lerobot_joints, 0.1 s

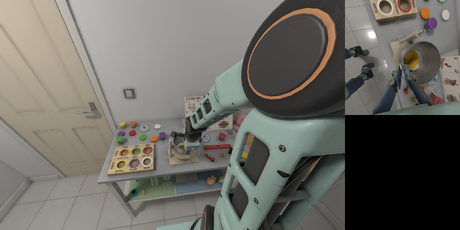R joints 26 5 25 140 -8 19 -82, 405 -9 1002, 29 -1 -96, 96 -3 29, 10. Torso joints 406. Base. Camera 7 124 1557, 80 -10 -59, -13 -99 0
{"j1.pos": 25.8, "j2.pos": 5.3, "j3.pos": 25.3, "j4.pos": 139.9, "j5.pos": -7.7, "j6.pos": 18.7, "j7.pos": -82.3, "grip.pos": 7, "t1.pos": 405.7, "forward.pos": 0.0, "left.pos": 0.0, "turn_left.pos": 0.0}

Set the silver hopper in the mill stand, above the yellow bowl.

{"j1.pos": 25.8, "j2.pos": 5.3, "j3.pos": 25.3, "j4.pos": 140.0, "j5.pos": -7.7, "j6.pos": 18.5, "j7.pos": -82.3, "grip.pos": 16, "t1.pos": 405.7, "forward.pos": -0.1, "left.pos": 0.0, "turn_left.pos": 0.0}
